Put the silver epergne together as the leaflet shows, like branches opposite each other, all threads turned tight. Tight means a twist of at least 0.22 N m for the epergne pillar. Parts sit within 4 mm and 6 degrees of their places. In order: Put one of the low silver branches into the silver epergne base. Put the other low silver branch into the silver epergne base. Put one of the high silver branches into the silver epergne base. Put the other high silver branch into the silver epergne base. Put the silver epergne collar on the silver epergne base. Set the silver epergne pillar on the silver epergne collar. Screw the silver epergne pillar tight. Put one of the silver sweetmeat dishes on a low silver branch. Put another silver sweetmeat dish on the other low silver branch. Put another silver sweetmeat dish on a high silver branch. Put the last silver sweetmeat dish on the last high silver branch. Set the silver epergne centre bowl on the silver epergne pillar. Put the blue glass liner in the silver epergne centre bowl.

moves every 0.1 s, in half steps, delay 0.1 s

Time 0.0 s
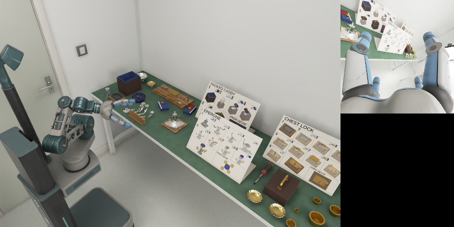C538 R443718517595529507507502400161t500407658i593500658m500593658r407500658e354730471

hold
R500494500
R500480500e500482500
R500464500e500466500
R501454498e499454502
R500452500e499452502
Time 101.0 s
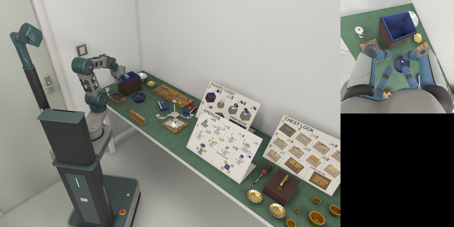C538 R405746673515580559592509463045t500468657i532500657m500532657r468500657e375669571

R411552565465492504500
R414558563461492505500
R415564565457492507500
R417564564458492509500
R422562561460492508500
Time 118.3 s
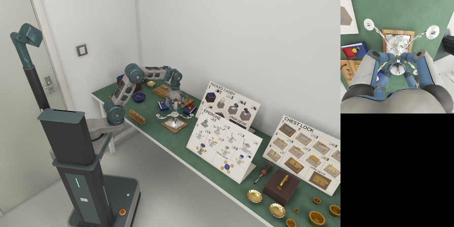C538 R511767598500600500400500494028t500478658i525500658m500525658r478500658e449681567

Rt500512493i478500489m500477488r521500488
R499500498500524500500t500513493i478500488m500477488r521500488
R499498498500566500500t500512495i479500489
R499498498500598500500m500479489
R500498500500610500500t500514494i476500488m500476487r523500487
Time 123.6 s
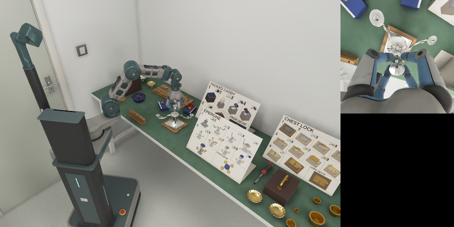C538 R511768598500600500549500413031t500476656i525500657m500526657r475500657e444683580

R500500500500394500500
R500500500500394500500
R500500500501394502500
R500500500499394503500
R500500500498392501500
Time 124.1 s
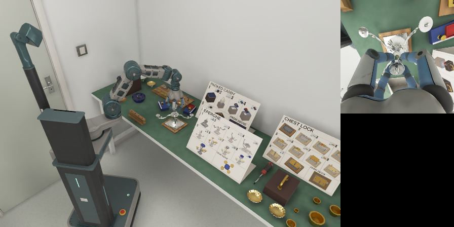C538 R510768598500600500600500493031t500476656i525500657m500526657r475500657e445681577

R500500500500392500500
R500500500500394500500
R500500500500394500500t500501499
R500500500500392500500
R500500500500392500500
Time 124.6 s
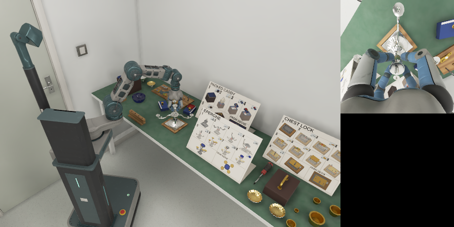C538 R510768598500600500560500580031t500476656i525500657m500526657r476500657e446681575

R500500500500394500500
R500500500500394500500
R500498500500394500500
R500498500498394501500
R500500500498394501500
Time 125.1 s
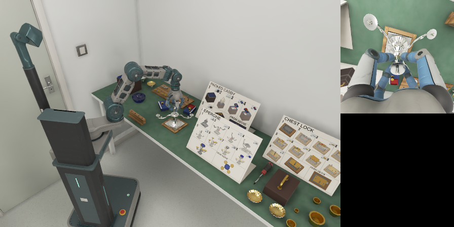C538 R511767598500600500466500594031t500476655i525500657m500526657r476500657e447680572

R500500500500392500500t500499501i501500500r498500500
R500500500501392502500
R500500500501394502500t500498501m500501500r497500500
R500500500500394500500t500498501i501500500
R500500500500416500500t500498501
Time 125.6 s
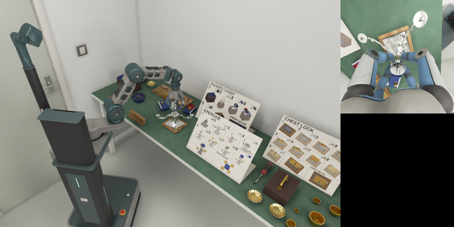C538 R511768598500600500403500523033t500475656i526500657m500526657r474500657e449681569

R500500500500458500500t500498501i501500501r499500501
R500500500
hold
hold
Rt500505500i494500500m500496500r506500500
hold
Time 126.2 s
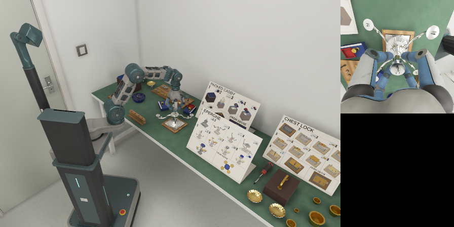C538 R511767598500600500400500494035t500473657i527500658m500527657r472500658e449681568

Rt500505500i494500500r506500500
Rt500505500r506500500
Rt500505500i499500499m500501500r501500499
Rt500507496i487500494m500489495r512500494
Rt500513492i476500487m500477489r523500487
Rt500513492i475500487m500477488r524500487
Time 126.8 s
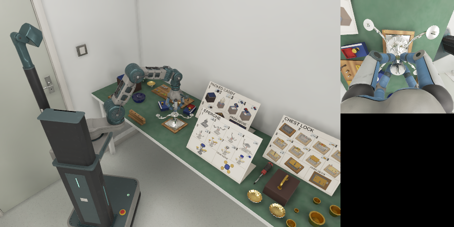C538 R511767598500600500400500495026t500479658i523500658m500524657r478500658e449681568

R500498500500524500500i477500488m500478489r523500488
R500498500500568500500m500479489r522500488
R500498500499600498500t500513493i476500487m500477488r524500487
R498498501499610498500t500515492i473500485m500475486r527500485
R498498501502610499500t500517491i470500482m500472484r529500483
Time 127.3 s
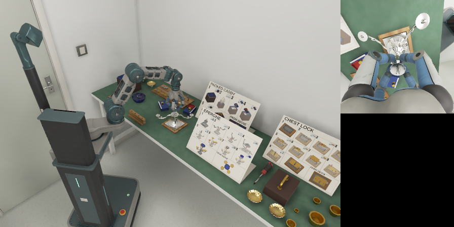C538 R511768598500600499407500537024t500480656i521500657m500523657r479500657e448681569

R500498500502610499500t500518490i469500481m500471483r530500482
R501498502500610500500e497500507
R501498502497610499500
R501498502499610498500
R501498502499610498500
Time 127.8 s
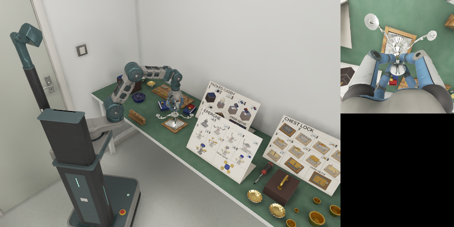C538 R510768598500600500482500598023t500480656i521500657m500522657r479500657e447681572

R501498502500610500500
R502498503500610500500
R502498503499610498500
R502498503499610498500
R504498502502610499500
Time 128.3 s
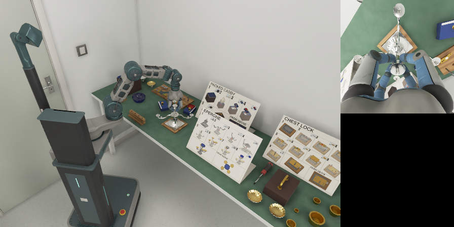C538 R510768598500600499575501566023t500480656i521500657m500522656r479500657e446681575

R504498502502610499500
R504496502499610498500
R503496501499610498500
R503496501500610500500
R504496500500610500500
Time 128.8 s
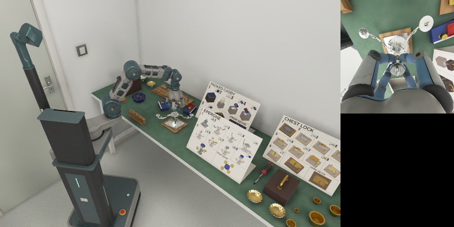C538 R510768598500600500596500471023t500480656i521500657m500522657r479500657e444682578

R504496500499610498500
R503496501499610498500
R502496499502610499500
R502496499502610499500
R502496499499610498500
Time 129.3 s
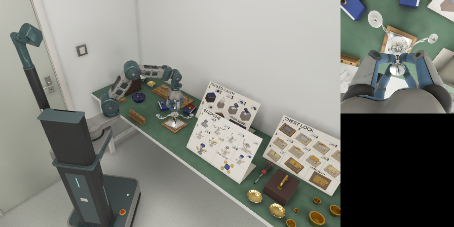C538 R510768599500600500526500403023t500480656i521500657m500522657r479500657e443683580

R502496499499610498500
R502496499500610500500
R502496499500610500500
R502496499500586500500
R499496498499544498500
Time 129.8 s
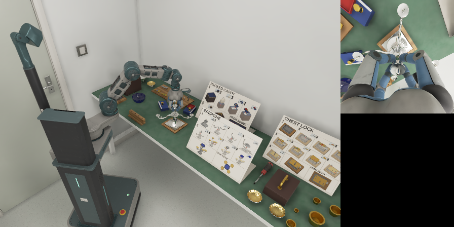C538 R511768598499600500431499427023t500480656i521500657m500522657r479500657e443685582

hold
Ri469501481r531501481
hold
Rt500509496i483501492m500484493r516501492
Rt500501500i501500500m500501500r499500500
Rt500498500i502500500m500502500r498500500
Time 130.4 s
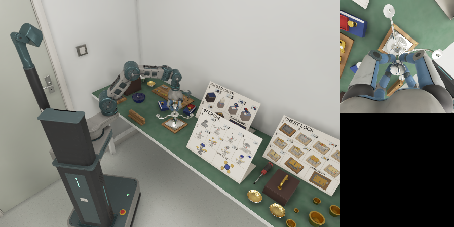C538 R511768598500600499419499442024t500480657i522500657m500523657r479500657e442685583

Rt500496500i504500500m500504500r496500500
Rt500497499
R500500500
Rt500499500i502500500m500499500r498500500
Rt500498501m500499500
R498500501500492500500t500498501m500501500
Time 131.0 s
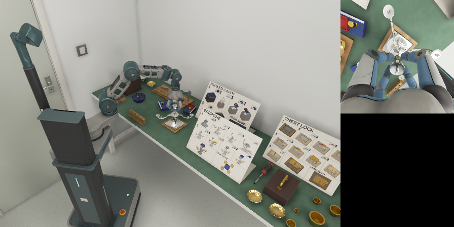C538 R511768598500600499419500442032t500475656i526500658m500527657r474500657e442685583

R500502500500476500500t500498501i501500500r499500500
R500502500500450500500
R500500500501420502500
R500500500501400502500t500499500
R500500500500394500500
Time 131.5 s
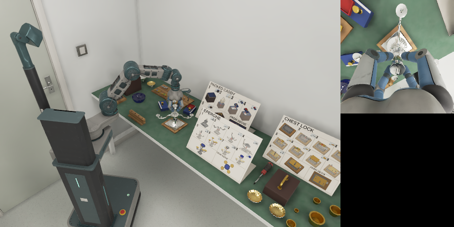C538 R511768598500600499444499417035t500473658i527500658m500527657r473500658e443685582

R500500500500394500500
R498498501500392500500
R500500500501392502500
R500500500501394502500
R500500500500394500500e507492484
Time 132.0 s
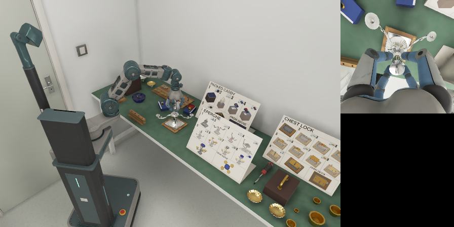C538 R510768598500600500539500408036t500472657i527500658m500527657r473500658e443683580

R500500500500392500500
R499500498500392500500
R500500500501394502500
R500498500501394502500
R502498499500394500500
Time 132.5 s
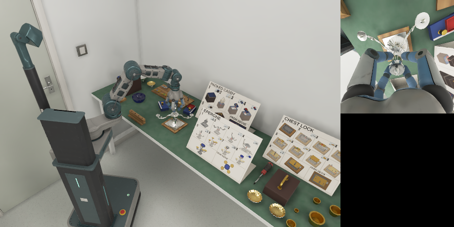C538 R510768598500600500598500483036t500472657i527500658m500527657r473500658e445682577

R500500500500394500500
R498500501500392500500
R499500498500392500500
R500500500500394500500
R500500500498394501500
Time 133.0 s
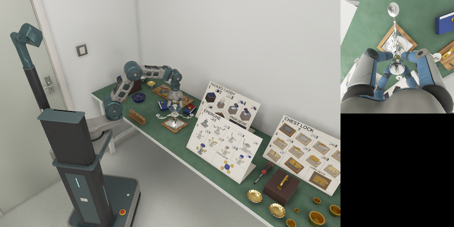C538 R511768598500600500568500573036t500472657i527500658m500527657r473500658e446681574

R500500500498394501500
R500500500500394500500
R500500500500392500500
R500500500500392500500
R500500500500394500500
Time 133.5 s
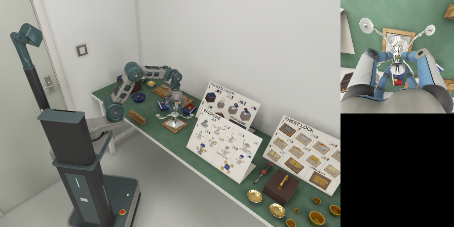C538 R511768598500600499476501597036t500472657i527500658m500527657r473500658e447681572

R500500500500394500500
R500500500500392500500
R500500500500392500500
R500498500500394500500
R500498500500418500500
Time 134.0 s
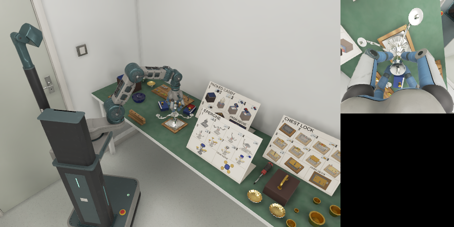C538 R511768598500600500405500533036t500472657i527500658m500527657r473500658e448681569

R498500501500458500500
hold
hold
hold
Rt500505500i495500500m500496500r505500500
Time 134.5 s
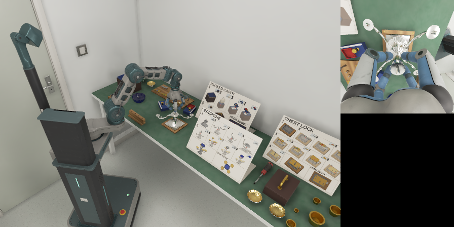C538 R511768598500600500400500495036t500472657i527500658m500527657r473500658e449681568

hold
Rt500505500i495500500m500496500r505500500
Rt500505500i494500500m500496500r505500500
Rt500503500i499500500m500501500r501500500
R500500500t500507496i487500494m500489495r512500494
Rt500514492i476500487m500477488r523500487
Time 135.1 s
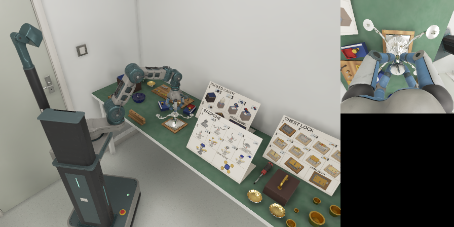C538 R511768598501600500400500495028t500478658i523500659m500525658r477500658e449681568

Rt500520488i468500480m500469482r531500481
R500498500500524500500t500516491i472500483m500474485r527500484
R500498500500568500500t500512494i478500488m500479490r521500489
R500498500500600500500
R500498500500608500500t500514493i475500486m500476488r524500487
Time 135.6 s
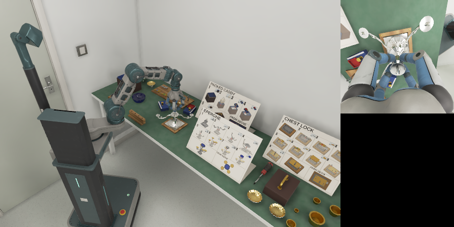C538 R511768598500600500404500527024t500480656i522500657m500523657r479500657e449681568

R500498500500610500500t500516492i472500484m500473485r527500485
R498498501499610498500t500518490i469500481m500471482r530500482
R498498501499610498500
R501498502500610500500m500471483
R501498502500610500500
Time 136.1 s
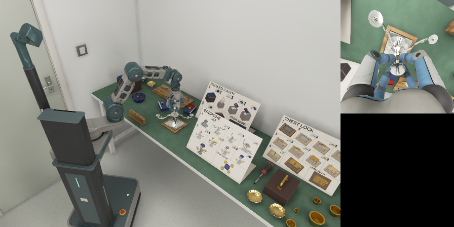C538 R510768598500600500473500596024t500480656i521500657m500522656r479500657e447681571

R501498502499610498500
R501498502499610498500
R501498502500610500500
R502498503500610500500
R502498503499610498500
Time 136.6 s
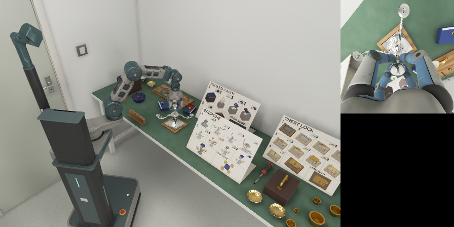C538 R510768598499600500568501574024t500480656i521500657m500522656r479500657e446681575

R502496503499610498500e497500507
R504496502499610498500
R503496501502608499500
R503496501501610497500
R503496501499610498500
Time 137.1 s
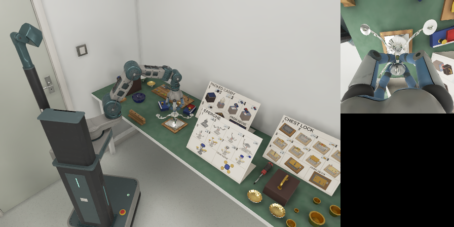C538 R510768598500600500598500481024t500480656i521500657m500522656r479500657e445681577

R503496501500610500500
R503496501502610499500
R503496501499610498500
R503496501499610498500
R502496499500610500500
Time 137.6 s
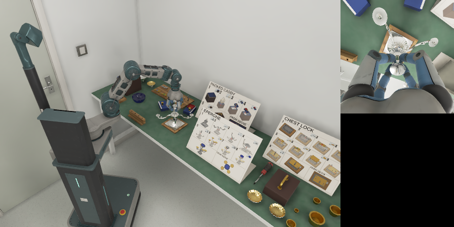C538 R510768598500600499535499407024t500480656i521500657m500522657r479500657e444683580

R502496499502610499500
R502496499499610498500
R502496499499610498500
R502496499500610500500
R501496497500586500500
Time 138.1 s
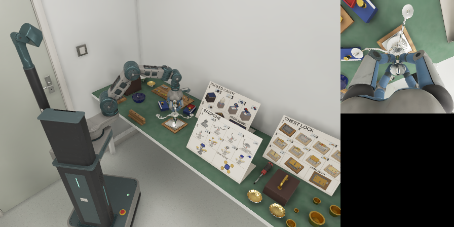C538 R510768599500600500439500421024t500480656i521500657m500522657r479500657e443684582

R499496498500542500500
Rt500517491i469501481r530501482
Rt500515492i472501483m500474485r526501484
R500496500500500500500t500512494i476501486m500478488r523501487
Rt500511495i478501488m500479489r521501489
Ri477501488r521501489
Rt500506498i488501495m500489495r511501495
Rt500501500i499500500m500499500r501500500
Rt500498500i502500500m500502500r498500500
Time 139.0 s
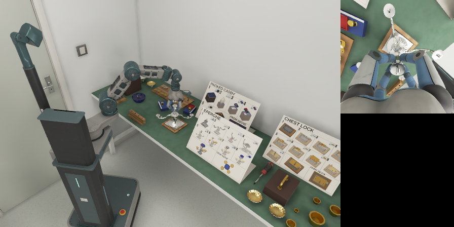C538 R511768598500600500419500441025t500479657i522500658m500523657r479500657e443685583

Rt500496499i504500499m500503499r497500499
Rt500497499m500502499
R499500498
Ri502500500m500499500r498500500
Rt500499501m500500501
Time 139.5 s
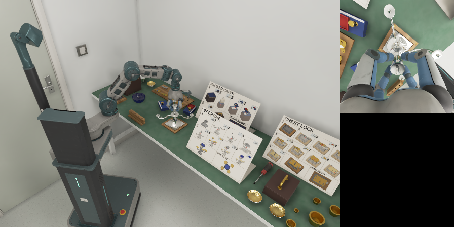C538 R511768598500600500419500441032t500475656i526500657m500526656r475500657e443685582

R500500500500492500500t500498501
R500502500500476500500m500501501r499500501
R500502500500450500500
R500500500500418500500t500499500m500501500r499500500
R500500500500396500500
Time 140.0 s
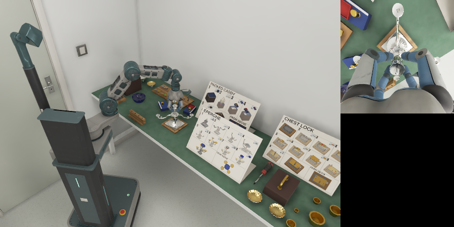C538 R511768598500600500438500422034t500473657i527500657m500527658r473500658e443685582

R498500501500390500500
R498500501500388500500
R500498500500388500500
R500500500501388502500
R500500500501390502500
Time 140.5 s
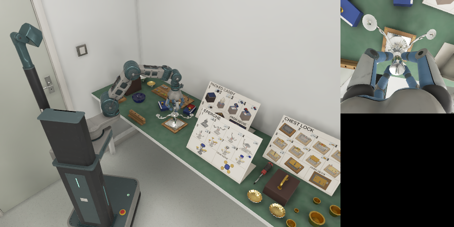C538 R510768598500600500534499406036t500473657i527500657m500527657r473500657e443683581

R500500500500390500500
R500500500500388500500
R500500500500388500500
R500500500500390500500
R500500500500390500500
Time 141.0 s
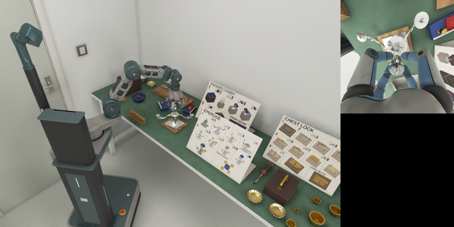C538 R511768598500600500598500481036t500473657i527500657m500527657r473500657e444682578

R500498500498388501500
R500498500498388501500
R500500500501390502500
R500500500501390502500e509496480
R499500498500388500500
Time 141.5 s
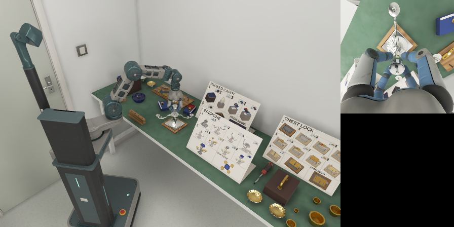C538 R511768598500600500567500574036t500473657i527500657m500527657r473500657e446681576

R499500498500388500500
R500500500500390500500
R501500502500390500500
R500500500500388500500
R500500500500388500500
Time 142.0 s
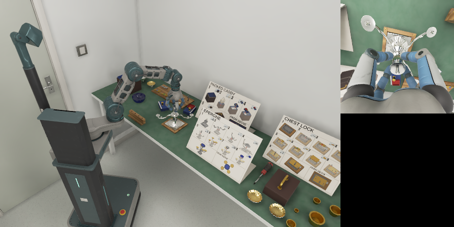C538 R511768598500600500470500595036t500473657i527500657m500527657r473500657e447681572

R500500500500390500500
R500500500500390500500
R500498500500388500500
R500498500500414500500
R500500500500458500500
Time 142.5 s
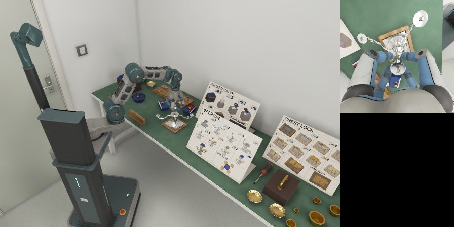C538 R511768598500600500403500525036t500473657i527500657m500527657r473500657e449681569

hold
hold
hold
R499500498500500500500t500504500i496500500m500495500r504500500
hold
Rt500504500i496500500m500495500r504500500
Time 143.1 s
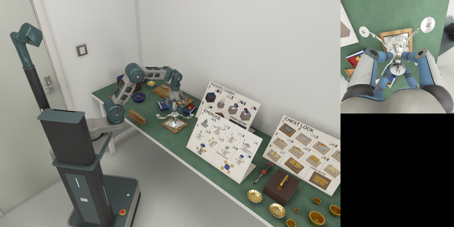C538 R511768598500600500401500515034t500474657i526500657m500527657r473500657e449681568

Rt500504500i496500500m500499500r504500500
Rt500504500i496500500r504500500
Rt500502499i495500498m500493497r505500498
Rt500509495i483500492m500480491r516500492
Rt500517490i473500484m500470483r527500484
R500500500500524500500t500519489i470500482m500469481r529500482
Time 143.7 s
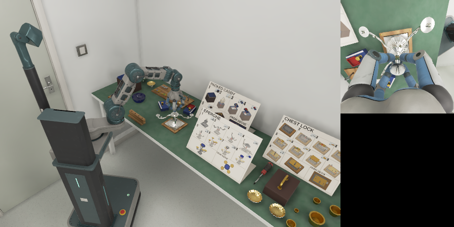C538 R510768598500600500401500515025t500479657i522500657m500522657r478500657e449681568

R500498500500564500500t500518490i471500482
R501498502500594500500m500470482
R501498502499604498500t500517491
R501498502499606498500
R501498502499606498500
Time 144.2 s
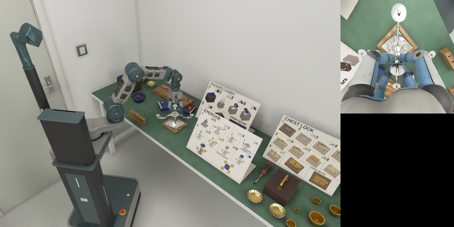C538 R510768598500600500434500575024t500479656i521500657m500522657r479500656e448681570

R501498502500606500500
R501498502500604500500
R501498502499604498500
R501498502499606498500
R501498502499606498500
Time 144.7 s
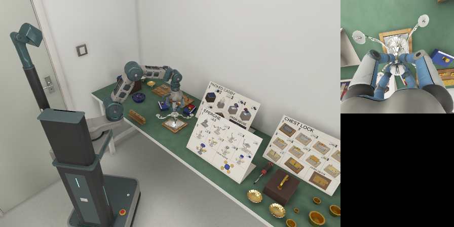C538 R510768598500600500525500597024t500479656i521500657m500522657r479500656e447681573

R503496501500604500500
R503496501500604500500
R503496501499606498500
R503496501499606498500
R503496501499606498500
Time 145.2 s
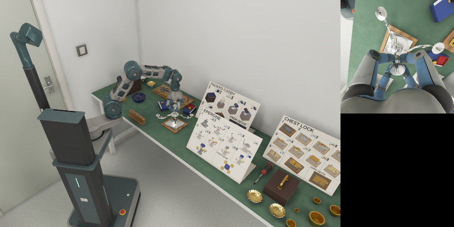C538 R510768598500600499594500534024t500479656i521500657m500522657r479500656e445681576

R503496501500604500500
R503496501502604499500
R503496501499606498500
R503496501499606498500
R503496501500606500500
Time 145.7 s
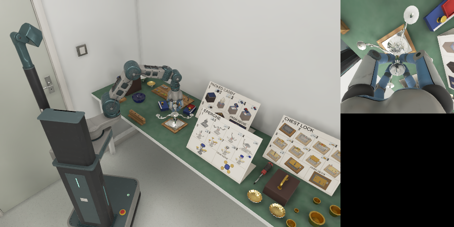C538 R510768598500600499581500442024t500479656i521500657m500522657r479500657e444682579

R502496499500606500500
R502496499499584498500
R500496500499544498500
R502498499502516499500
hold
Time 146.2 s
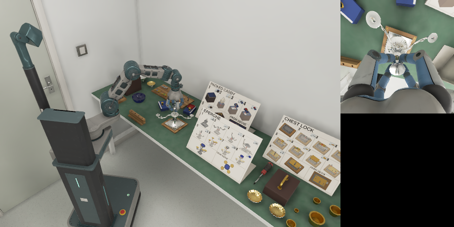C538 R510768598500600499529499404023t500479656i521500656m500522657r478500657e443683581

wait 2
Rt500509496i485500493m500484493r515500493
Rt500501500i501500500m500501500r499500500
Rt500498500i502500500m500502500r498500500
R500498500t500496500i504500500m500504500r497500500
Rt500492500i508500500m500508500r494500500
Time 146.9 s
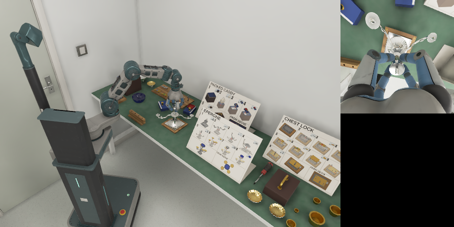C538 R511768598500600500528500404028t500477657i522500657m500524658r475500657e443683581

Rt500491501i508500501m500508500r493500500
Rt500494501m500505500r495500500
hold
R498490501i502500500
R498470501
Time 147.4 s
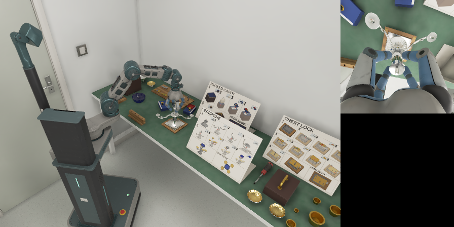C538 R511768598500600500527500404044t500468657i530500657m500531657r469500657e443683580

R500448500500498500500
R499430498
R500430493499498498500
R500444484499502494500
R504462467499506487500
